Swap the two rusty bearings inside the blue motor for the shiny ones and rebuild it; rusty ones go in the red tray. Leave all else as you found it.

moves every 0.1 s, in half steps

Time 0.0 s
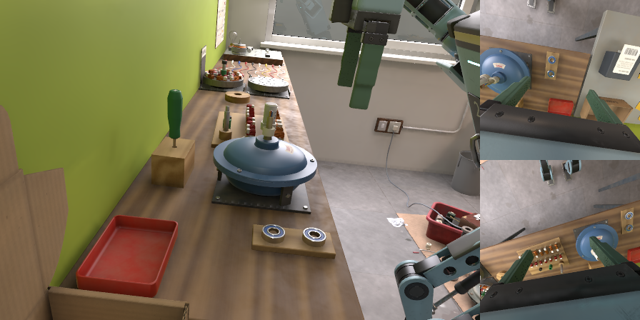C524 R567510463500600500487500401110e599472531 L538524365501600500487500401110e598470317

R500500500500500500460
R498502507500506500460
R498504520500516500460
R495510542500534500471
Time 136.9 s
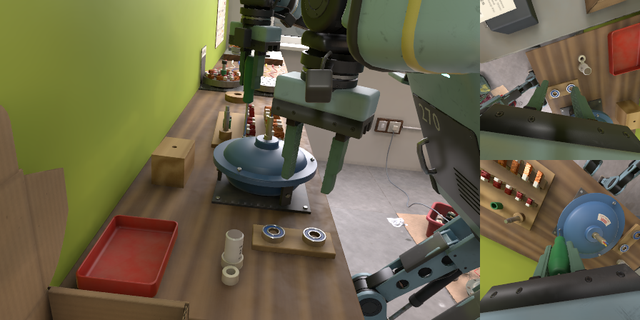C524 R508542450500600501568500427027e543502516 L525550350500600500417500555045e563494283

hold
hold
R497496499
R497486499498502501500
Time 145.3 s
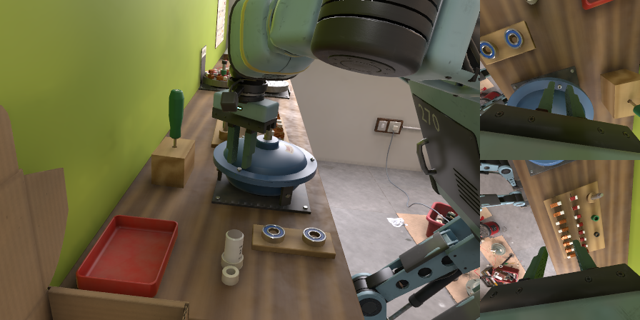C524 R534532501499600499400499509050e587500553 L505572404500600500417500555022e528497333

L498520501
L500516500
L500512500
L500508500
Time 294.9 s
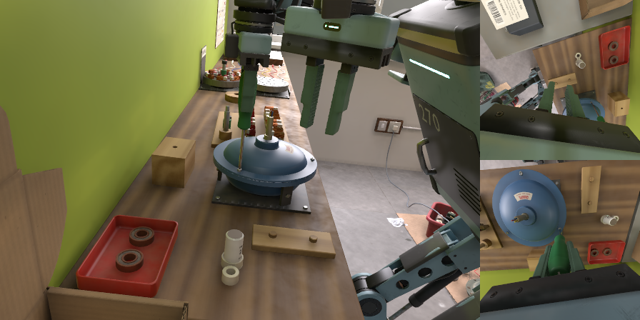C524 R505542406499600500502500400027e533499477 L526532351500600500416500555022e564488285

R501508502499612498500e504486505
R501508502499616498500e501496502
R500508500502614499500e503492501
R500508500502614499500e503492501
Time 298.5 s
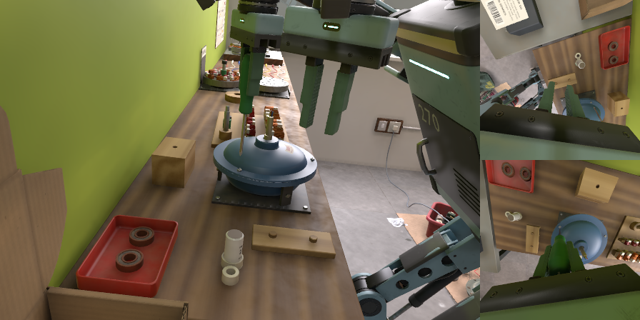C524 R506534406500600500454500589027e537486476 L526532351500600500416500555022e564489285

R501500502500392500500
R499500503500392500500
R499500503500390500500e496510501
R498500501500390500500
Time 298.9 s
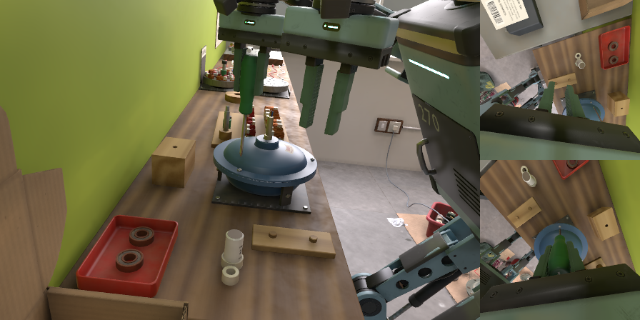C524 R506535406500600500404500528027e536489477 L526532351500600500416500555022e564489285

R498498501500390500500
R498500501500390500500
R498502501500392500500
R498500501500392500500
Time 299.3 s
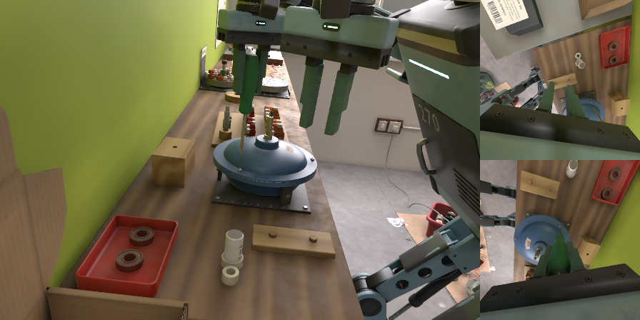C524 R506535406500600500413500450027e534493477 L526532351500600500416500555022e564489285

R499500498500392500500
R499500498500390500500
R499500498500390500500
R499500498500392500500
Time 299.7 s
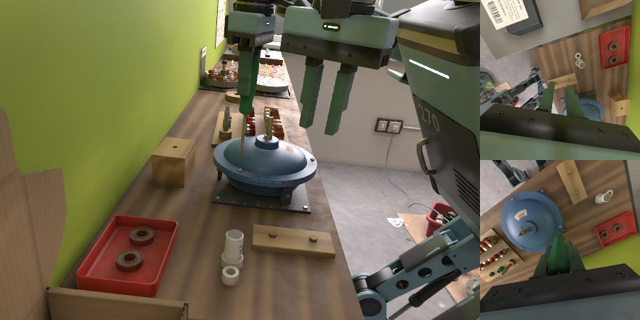C524 R505535406500600500477500403027e534496476 L526532351500600500416500555022e564489285

R499500498501406502500e499504498
R499500498500424500500
R499500498500448500500
R500500500500470500500
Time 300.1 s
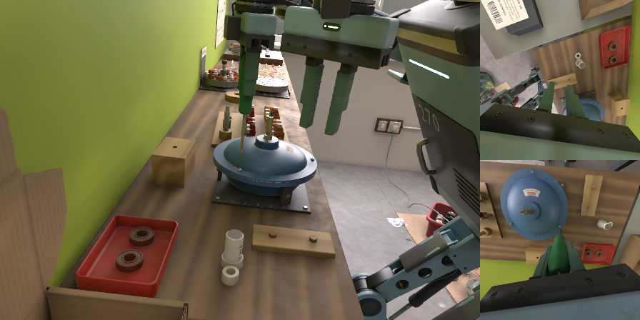C524 R505535406500600500526500403027e533497475 L526532351500600500416500555022e564489285

hold
R500500500500496500500
hold
hold
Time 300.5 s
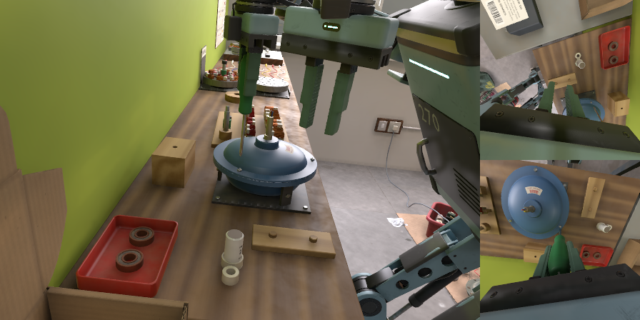C524 R505535406500600500529500404027e533497475 L526532351500600500416500555022e564489285

R500524500500508500500
R500546500500512500500
R500542500500510500500
R500522500
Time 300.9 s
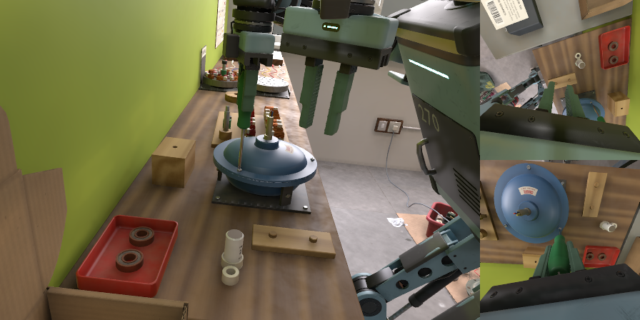C524 R505542406500600500523500403027e533501476 L525532351500600500416500555022e564489285

R500510500500506500500
R501508502500518500500
R501508502500554500500
R501508502499592498500
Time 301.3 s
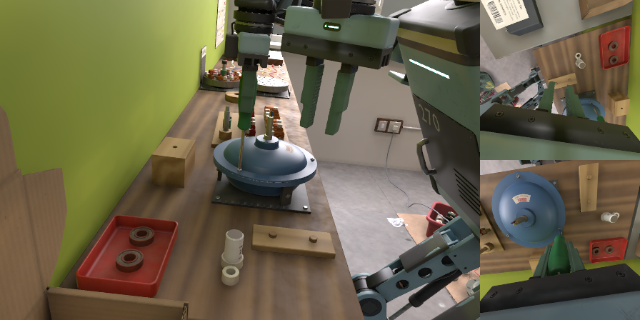C524 R505542406499600500505500400027e533501477 L526532351500600500416500555022e564489285

R501508502499612498500e502492506
R501508502499616498500e501490504
R501508502499616498500e502486499
R502508499501616497500e503492501
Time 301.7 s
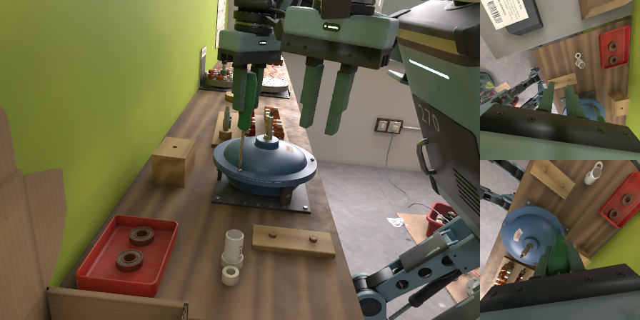C524 R505542406500600499422500437027e533498478 L526532351501600500416500555022e564489285

R502508499502618499500e503492501
R502508499500616500500
R502508499499616498500
R502508499500616500500
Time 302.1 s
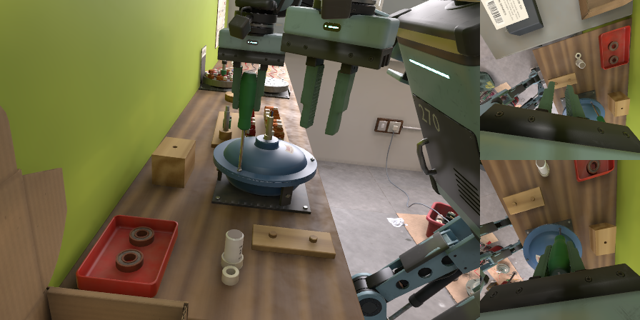C524 R506542406500600500402500518027e534496478 L526532351500600500416500555022e564489285

R501508497500616500500
R499508498499616498500
R499508498499616498500
R499508498500614500500e506480500
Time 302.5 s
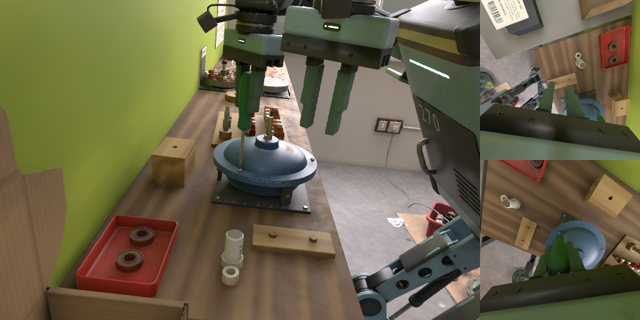C524 R506542406500600500449500586027e534493477 L526532351500600500416500555022e564489285

R499508498500614500500
R499508498500616500500
R497508499500616500500
R497508499500616500500
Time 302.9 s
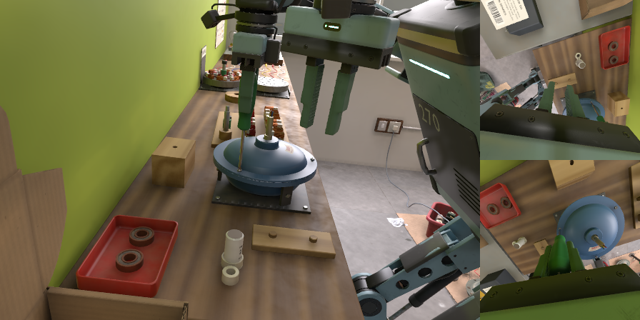C524 R506542405500600500531500595027e536489477 L526532351500600500416500555022e564489285

R498508501500616500500
R498508501500616500500
R496508501500616500500
R496508501502608499500e510476492
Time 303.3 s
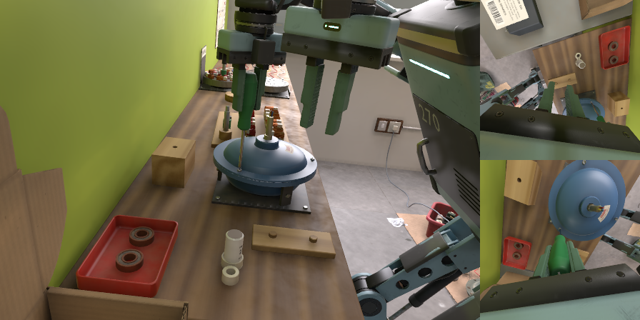C524 R506542405500600499587501549027e537485476 L526532351500600500416500555022e564489285

R498508501502568499500e506486494
R498508501502528499500e503494497
Re499502498
hold
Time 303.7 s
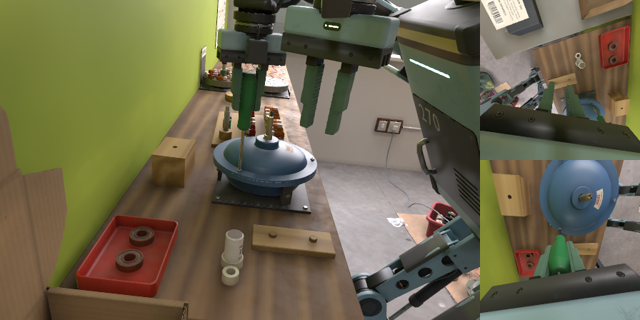C524 R506542405500600499598500520027e538483475 L526531351500600500416500555022e564489285

hold
R501496502
R501486502501492502500
R501478502501454502500
